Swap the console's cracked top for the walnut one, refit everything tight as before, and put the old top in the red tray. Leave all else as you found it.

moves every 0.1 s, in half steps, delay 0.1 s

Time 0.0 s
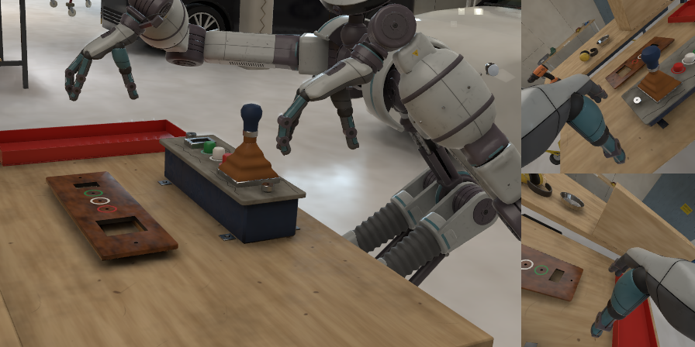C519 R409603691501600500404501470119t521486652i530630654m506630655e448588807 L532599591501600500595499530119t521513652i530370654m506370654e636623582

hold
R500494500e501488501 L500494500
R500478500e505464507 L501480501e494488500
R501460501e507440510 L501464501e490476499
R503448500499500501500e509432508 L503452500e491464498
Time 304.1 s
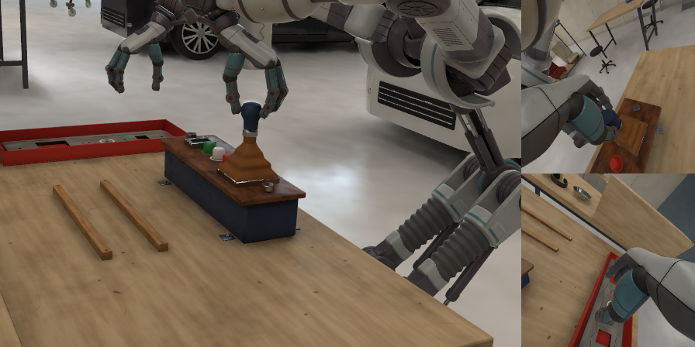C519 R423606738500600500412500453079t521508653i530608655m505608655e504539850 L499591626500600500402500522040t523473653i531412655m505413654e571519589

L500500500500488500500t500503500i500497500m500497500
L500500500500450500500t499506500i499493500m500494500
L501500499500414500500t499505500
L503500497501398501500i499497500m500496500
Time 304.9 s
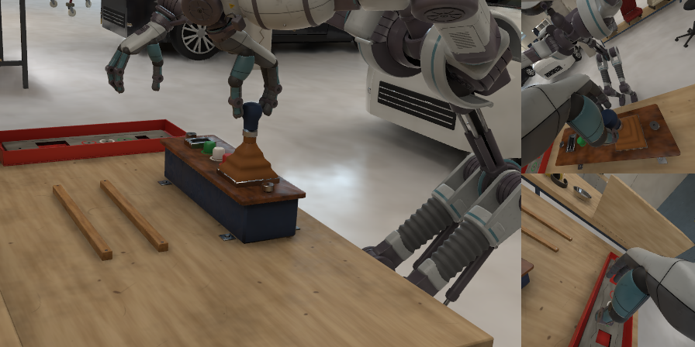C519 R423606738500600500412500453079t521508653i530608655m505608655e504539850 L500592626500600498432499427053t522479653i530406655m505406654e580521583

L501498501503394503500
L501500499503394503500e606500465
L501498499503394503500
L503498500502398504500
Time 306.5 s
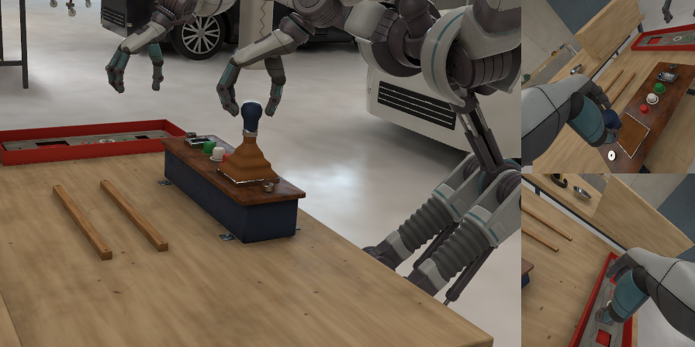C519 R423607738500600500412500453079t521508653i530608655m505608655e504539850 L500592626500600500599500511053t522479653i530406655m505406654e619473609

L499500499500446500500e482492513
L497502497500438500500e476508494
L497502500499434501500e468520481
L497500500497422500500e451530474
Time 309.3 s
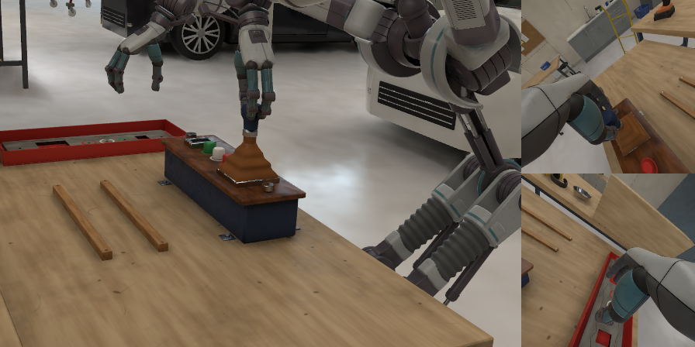C519 R423607738500600500412500453079t521508653i530608655m505608655e504539850 L499592626501600500486500599037t522471653i530414655m506414654e585497596

L501498501499606501500t501484497i499510498m500505498e591534434
L501500501500606503500t500482496i499512497m501506498
L503498500501604501500t501480495i499513497m501507498
L503500500501602501500t501477494i500515496
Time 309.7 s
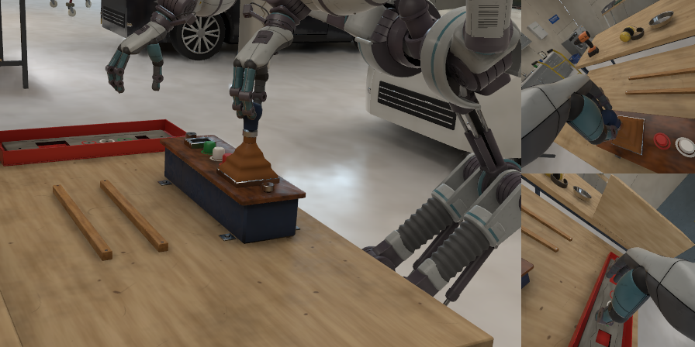C519 R423606738500600500412500453079t521508653i530608655m505608655e504539850 L499592626501600500553500585036t522471653i530414654m506415654e600503585

L503498500501594501500
L501498499501586501500
L501498499501582501500m500508497
L501498499503576500500
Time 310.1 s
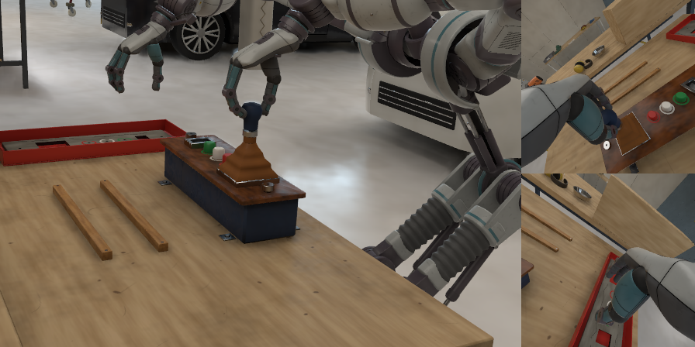C519 R423606738500600500412500453079t521508653i530608655m505608655e504539850 L499592626501600499597500524035t522470653i531414654m506415654e622520572

L500498500503570500500
L500498500503568500500
L500498500503568500500
L499498499503566500500
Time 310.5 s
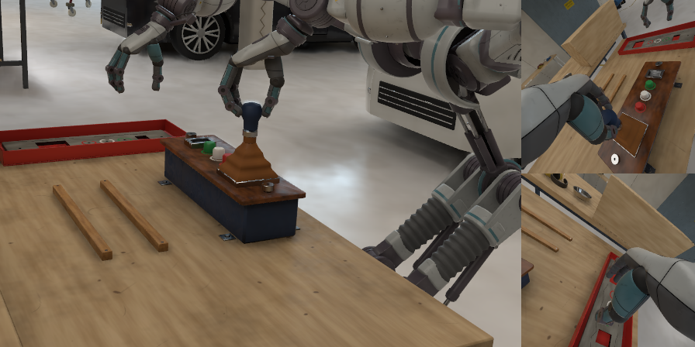C519 R423606738500600500412500453079t521508653i530608655m505608655e504539850 L500592626500600499598499479035t522470653i530414654m505415654e626527569

L499498499503566500500
L499498499501568499500
L499498499501572499500
L500498500501574499500
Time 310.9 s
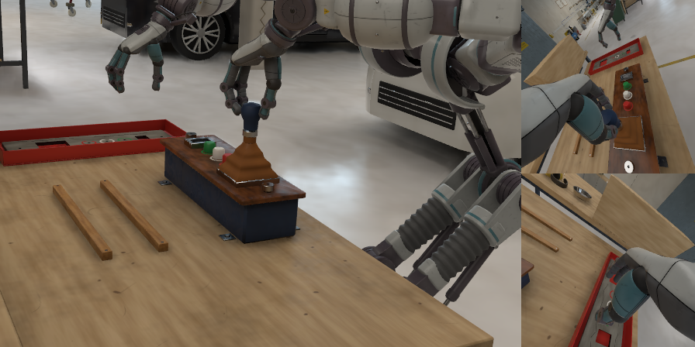C519 R423606738500600500412500453079t521508653i530608655m505608655e504539850 L500592626500600499569500428035t522470653i530414654m505415654e621533567

L499500499500580497500
L497500500500586497500
L497500500500594497500t499477494m501507498e409502516
L497500500500600497500
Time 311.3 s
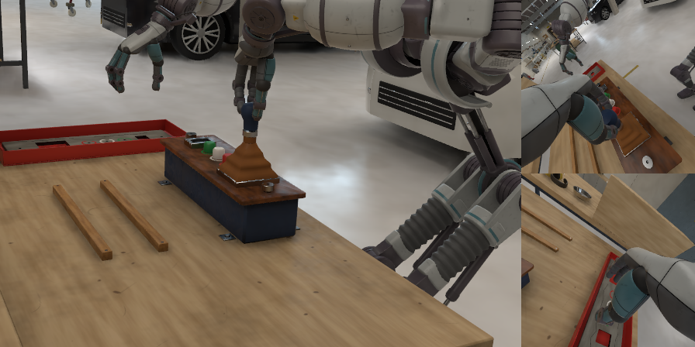C519 R423606738500600500412500453079t521508653i530608655m505608655e504539850 L500592626499600500512500401035t522470653i530414654m505415654e606534569

L497500500498604496500
L499500501498606496500
L497500503497606497500
L497498503497604497500e411480546
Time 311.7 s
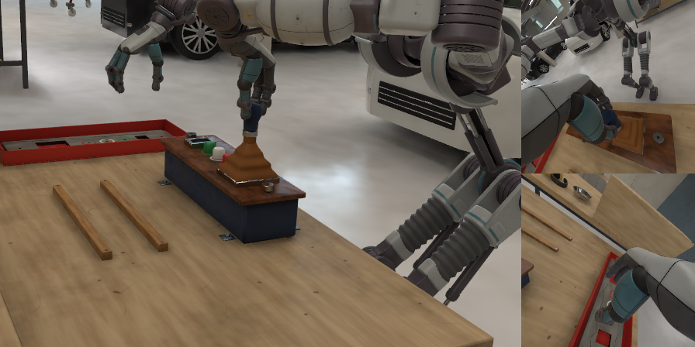C519 R423607738500600500412500453079t521508653i530608655m505608655e504539850 L500592625498600501438500422035t522470653i531414654m506415654e585532576

L497498503496604496500
L497498503494606497500
L497498503496606499500e454462541
L499498504496606499500e469432548
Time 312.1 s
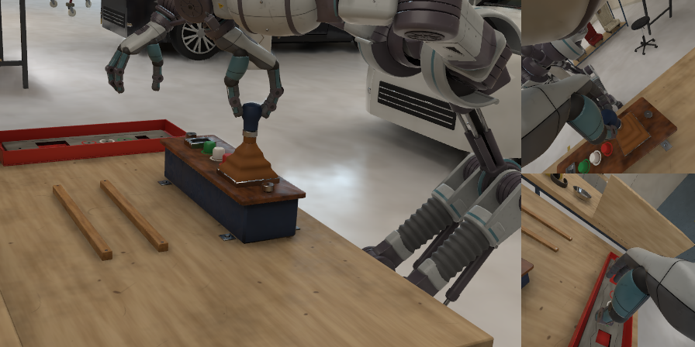C519 R423607738500600500412500453079t521508653i530608655m505608655e504539850 L499592625499600501402500479035t522470653i531414654m506415654e574530582

L499498504496578499500e486436539
L500498503496534499500
L500498503497508500500
hold
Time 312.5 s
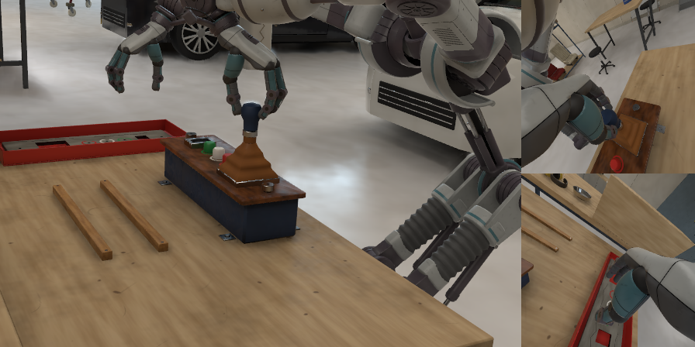C519 R423607738500600500412500453079t521508653i530608655m505608655e504539850 L499592625500600501403500524035t522470653i531414654m506415654e571520589

Lt500478495
L500498503497498500500t500490498i499507499m500503499
L501498501499494501500t501500500i500499500m500501500
L501498501500494500500t500501500m500499500
